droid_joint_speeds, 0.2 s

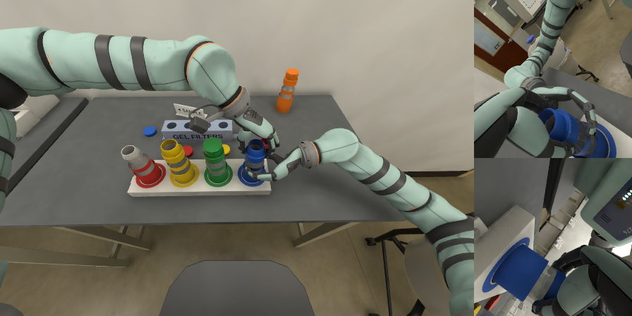R joints 39 53 -29 121 -76 61 28, 409 -47 92, 48 83 -29, -87 50 0, 41, tips 12 13 104, 18 66 105, 3 66 105. L joints 111 48 -82 107 -75 57 140, 409 -45 142, 0 0 -100, 18 98 0, 42, tips 13 -12 105, 18 -67 105, 3 -66 105. Torso joints 191. Base. Head 0 43. Camera 173 -1 440, 59 0 -81, 0 -100 0

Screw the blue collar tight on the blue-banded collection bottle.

[0.00, 0.00, 0.00, 0.00, 0.00, 0.00, 0.00, 0.67, 0.006, 0.002, 0.003, 0.003, -0.005, -0.005, 0.000, 0.000, 0.000, -0.17, -0.45, 0.21, -0.82, 0.50, 1.33, -2.67, 0.66, 0.000, -0.008, -0.006, -0.001, 0.017, -0.005, 0.003, 0.013, -0.001, 0.000, 0.000, 0.000, 0.00, 0.00, 0.00]
